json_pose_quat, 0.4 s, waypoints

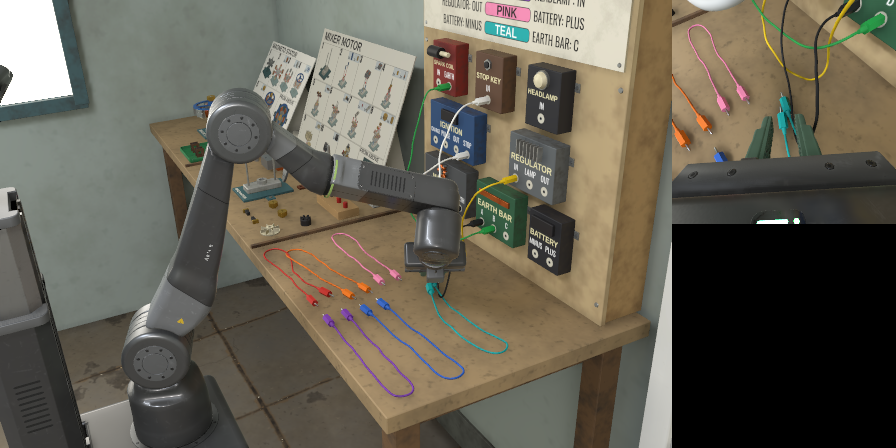R 599 -54 866, 35 64 -69, 87 -48 0, 26. Base. Camera -46 -1096 1541, 36 83 -42, 91 -42 -6
{"arm": {"position": [0.599, -0.054, 0.866], "rotation": [0.201, -0.791, -0.466, -0.341], "gripper": 0.026}, "base": [0.000, 0.000, 0.000]}

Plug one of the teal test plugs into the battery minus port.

{"arm": {"position": [0.605, -0.050, 0.842], "rotation": [0.211, -0.774, -0.497, -0.330]}}
